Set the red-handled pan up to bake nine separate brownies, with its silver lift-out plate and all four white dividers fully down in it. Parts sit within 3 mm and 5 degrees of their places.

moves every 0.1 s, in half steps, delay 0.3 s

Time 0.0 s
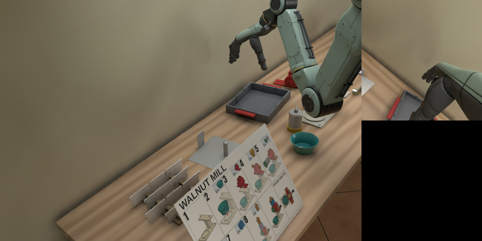C533 R548647574500600500424500565115t519487648i527625649m505626650r484626645e593649498

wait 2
Ri501500500m501500500r500488501
Ri502500500m502500500r500451492
Ri503500500m502500500r502431465
Rm502500500r503443438
Rr504475446
Rr501495472
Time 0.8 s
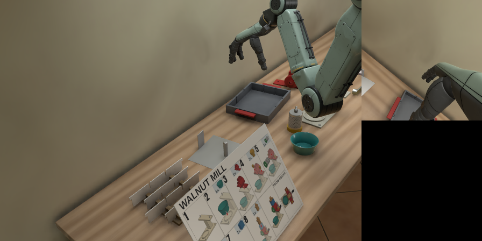C533 R548647574500600500424500565115t519487648i529625649m507626650r483589642e593649498

Rr500500492
hold
R500494500
R500482500e500482500
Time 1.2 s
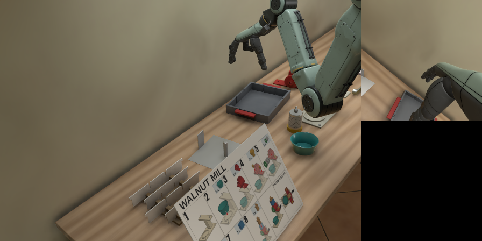C533 R548647574500600500424500565115t519487647i530625649m508626650r487548581e593649498

R500466500e501464498
R500454500e500456500
R500448498e498456507
R500454500e499458504
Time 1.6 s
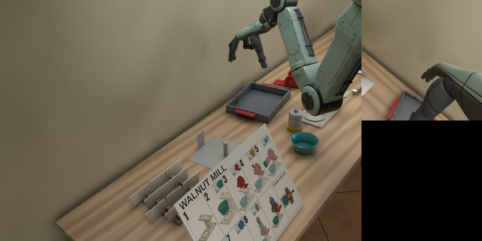C533 R548644574500600500424500565115t519487647i530625649m508626650r487549580e593647499

R500458500e500458502
R500460500e500460500
R500460500e500460500
R500468500e501462496
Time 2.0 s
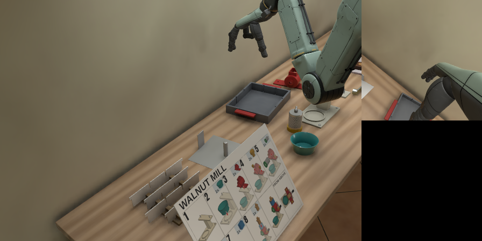C533 R548633574500600500424500565115t519487647i530625649m508626650r487549580e592638500

R500480500e504470491
hold
hold
hold
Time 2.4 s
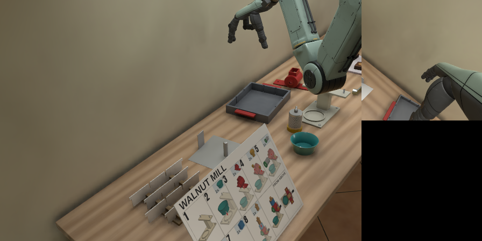C533 R548625574500600500424500565115t519487647i530625649m508626650r487549580e592629499

hold
hold
B496500500
B486500500
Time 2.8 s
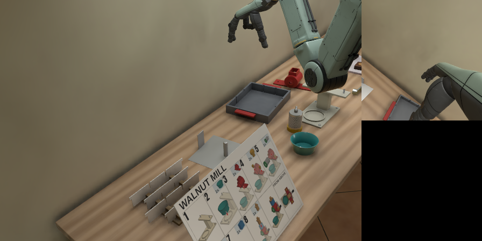C533 R548625574500600500424500565115t519487647i530625649m508626650r487549580e593627498

B472500500
R507496494 B461500500
B454500500
B454500500
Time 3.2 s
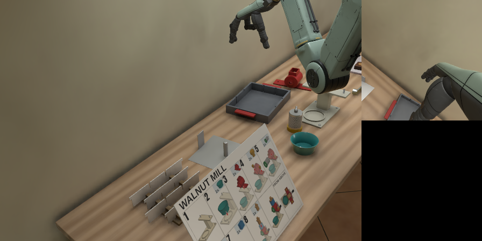C533 R550626572501600499424501565115t519487647i530625649m508626650r487549580e595627497

B459500500
B469500500
B483500500
hold
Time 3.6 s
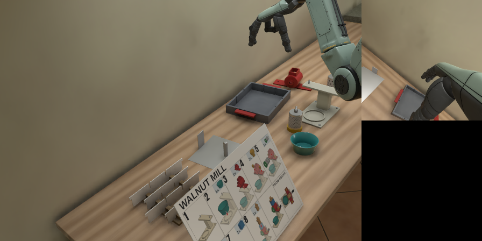C533 R567625557500600500424500565115t519487647i530625649m508626650r487549580e609627484

hold
hold
hold
hold
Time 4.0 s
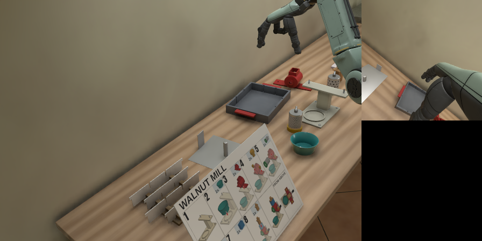C533 R571625554500600500424500565115t519487647i530625649m508626650r487549580e616627479

R498504492500498500500t500502501i500496501m500498500
R485516489500494500500t500505501i500492501m500495500
R470530481500486500500t500508501i500490500m500492500
R459542469500480500500t500510501i500490500m500490500
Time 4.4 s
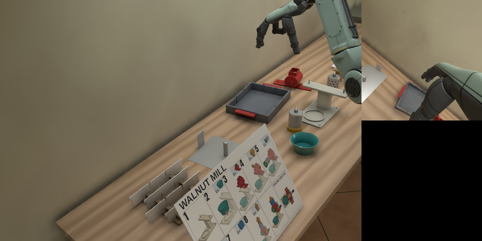C533 R571625554500600500424500565115t519487647i530625649m508626650r487549580e615627479

R445558456500476500500t500509501i500491500m500489500
R437570448500470500500t500506500i500490500m500489500
R430576444500466502500t500504499i500490500m500490500
R426580443500464502500t500503498i500489500m500490500
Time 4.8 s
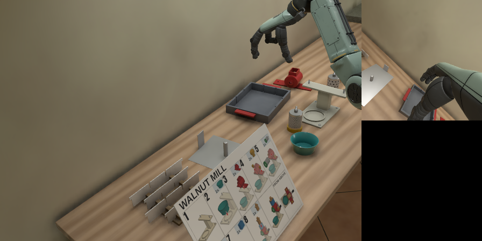C533 R563633549500600500417501556098t520496649i530612650m508615650r487549580e615629474

R425582441500464502500t500507499i500489500m500490500
R425582441500464502500t500509500i500489500m500489500
R425582439500464502500t500510500i500490500m500489500
R425580439500464502500t500511500m500489500
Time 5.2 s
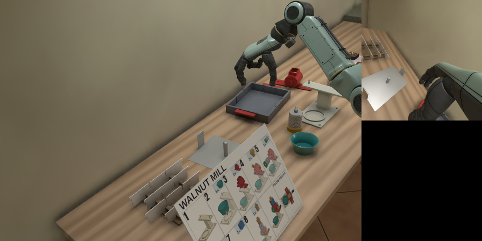C533 R547650536501600500405501532077t520504649i530598650m508602650r487549580e615631465

R426576443499464502500t500511500i500495500m500494500
R429570448499466502500t500511500i500496500m500495500
R444564457500474502500t500511500m500496500
R459556469500482502500t500501500i500497500
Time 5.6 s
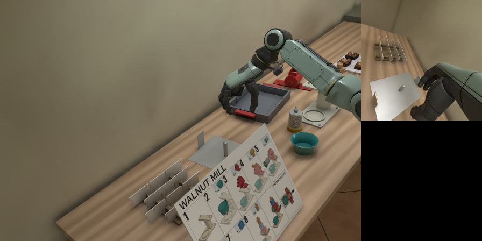C533 R531668522501600500400501505051t520517649i530587650m508588650r487549580e613632461

R477542483500490502500t500508499i500494499m500493499r500500497
R492528494500496502500t500502500i501500500m500499500r500499500
R500514498t500503500i500500499m500499500r500500501
Ri500503500m500503500
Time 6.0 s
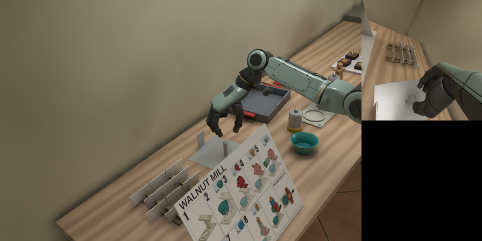C533 R520682514501600500401501487038t520526649i530582650m508583650r487549580e609631462

hold
hold
hold
R500508500
R498516500
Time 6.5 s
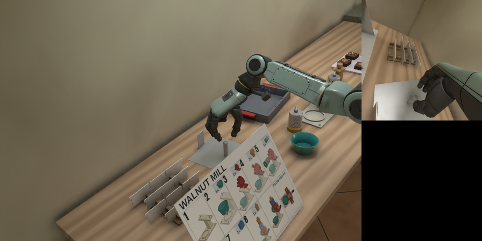C533 R519685513500600500401500486034t520529649i531582650m508583649r487549580e609631461

R498522500
R498528500
R500530500
R500528500
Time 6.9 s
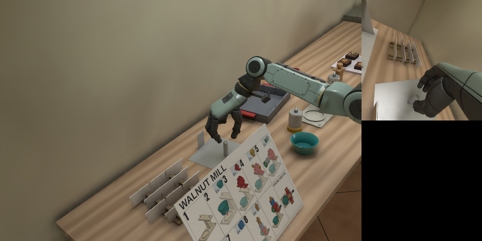C533 R519687513500600500401500486034t520529649i531583650m508583649r487549580e609631461

R500524500
R500518500
R500510500
hold
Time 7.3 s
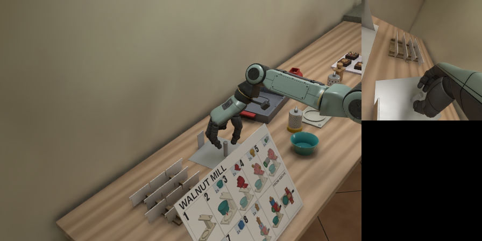C533 R519694514500600500401500486034t520529649i531583650m508583649r487549580e609631462

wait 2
Rt500508501i498496500m498495501
Ri498494499m498493499
Rt500509501i498493499m498493499
Rt501512499i499493499m499492498
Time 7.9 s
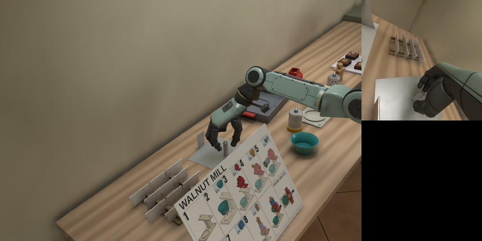C533 R519695514500600500401500486034t520530649i530583650m508583650r487549580e609631462

Ri499493499m499493498
Rt501507499i500493499m500493498
Rt500506499i500492498m500493498
Rt500509498m501493498
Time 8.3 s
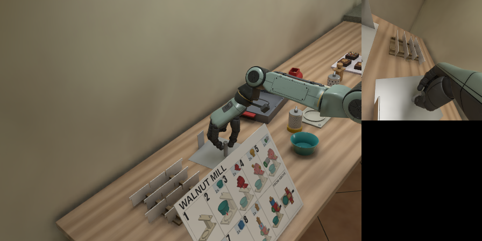C533 R519695514500600500401500486012t520542650i528574649m505573648r487549580e609631462

Rt500510497m501493497
Rt499510497m501492496
Rt498510497m500491495
hold
R500498500t497510496
R500488500
R500476500
R500460502
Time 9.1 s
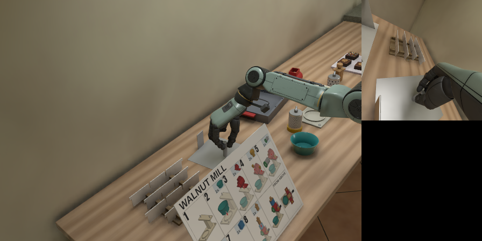C533 R519695514500600500401500486005t520544650i528569648m505567647r487549580e608631462

R506450507498504500500
R514452521498514500500
R524462537500526500500
R537470555500536500500
